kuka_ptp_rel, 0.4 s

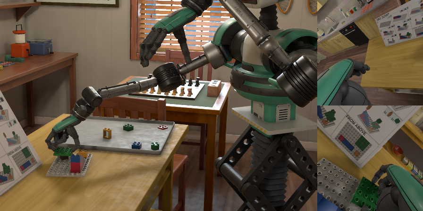R joints 60 19 -54 51 29 -58 47, 686 -195 36, 0 6 -100, 96 -28 -2, 35, tips 15 12 113, 15 81 113, 6 44 64, -10 42 58, -22 41 52. L joints 85 62 -40 109 75 -104 36, 460 291 440, 0 0 -100, -100 0 0, 96, tips 15 12 123, 21 -106 124, 4 -106 125, -13 -107 122, -28 -104 102. Torso joints 327. Base. Camera 806 1405 637, -27 -93 -26, -96 28 2

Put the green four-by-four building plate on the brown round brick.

R: PTP_REL {A1 -0.07, A2 -1.41, A3 -0.10, A4 -3.25, A5 -0.22, A6 2.14, A7 -0.56}
R: GRIP(20.2)
R: SET_thumb({thumb_x -0.8, thumb_y 1.3, thumb_z -0.4})
R: SET_index({index_x -0.1, index_y -1.1, index_z -1.2})
R: SET_middle({middle_x 0.0, middle_y -0.1, middle_z -1.0})
R: SET_ring({ring_x -0.2, ring_y 0.1, ring_z -1.1})
R: SET_little({little_x -0.3, little_y 0.0, little_z -1.0})
L: PTP_REL {A1 0.07, A2 -0.32, A3 -0.20, A4 -0.37, A5 -0.24, A6 0.01, A7 -0.12}
